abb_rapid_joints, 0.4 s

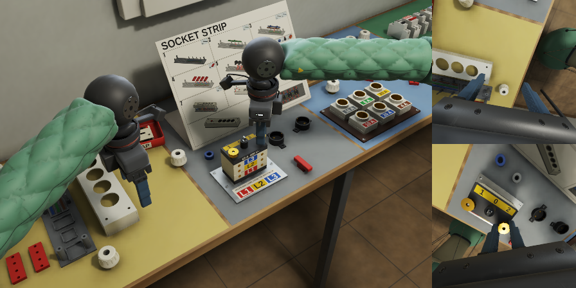R joints 104 35 -89 101 -78 96 -166, 762 -77 111, 0 0 -100, 79 -61 0, 22. L joints 113 52 -95 109 107 -97 -26, 714 247 156, 0 0 -100, -99 -11 0, 80. Torso joints 456. Camera 148 323 747, 68 -31 -67, -46 -89 -5
T_ROB_R: MoveAbsJ [103.7,34.7,-89.4,100.8,-77.8,96.0,-165.6], vmax, fine, tool0;
T_ROB_R: g_MoveTo 22.0;
T_ROB_L: MoveAbsJ [113.1,51.6,-95.4,108.5,107.3,-97.3,-26.2], vmax, fine, tool0;
T_ROB_L: g_MoveTo 79.7;
Set_torso [455.7];

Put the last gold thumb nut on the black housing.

T_ROB_R: MoveAbsJ [103.3,34.7,-89.5,101.0,-78.2,95.7,-165.5], vmax, fine, tool0;
T_ROB_R: g_MoveTo 0.0;
